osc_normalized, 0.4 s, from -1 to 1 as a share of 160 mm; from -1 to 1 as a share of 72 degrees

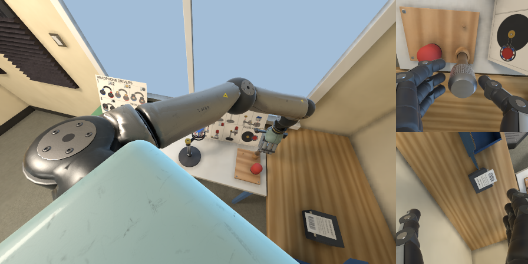R 408 -536 473, 0 0 -100, 0 100 0, 126, tips 0 -75 145, 23 74 147, 0 74 147, -23 74 147. L 626 -24 172, 0 0 -100, 93 37 0, 50, tips 0 35 145, 23 -33 147, 0 -33 147, -23 -33 147. Base. Head 38 55. Camera 112 41 819, 45 36 -82, 62 -78 0

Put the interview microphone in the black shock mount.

[0.000, 0.000, 0.000, 0.000, 0.000, 0.000, -1.00, 0.000, 0.000, 0.000, 0.000, 0.000, 0.000, 0.000, 0.000, 0.000, 0.000, 0.000, 0.000, 0.000, 0.000, 0.000, 0.000, 0.000, 0.000, 0.44, 0.000, -0.040, 0.001, 0.000, 0.045, 0.000, 0.000, 0.048, 0.001, 0.000, 0.044, -0.003, 0.000, 0.000, 0.000, 0.000, 0.000]
